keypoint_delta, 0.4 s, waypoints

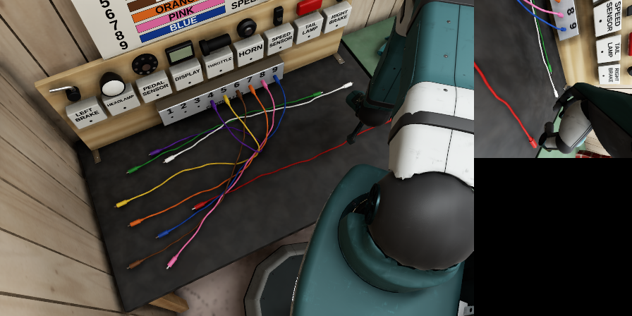R 342 905 585, 53 84 11, -40 13 91, 15, tips 17 26 106, 17 69 108, 6 43 75. Base. Camera 990, -4 90 44, 100 4 0

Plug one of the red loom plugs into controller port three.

R582527505490507495507498492t500500500i500500500m500500500 B500500500
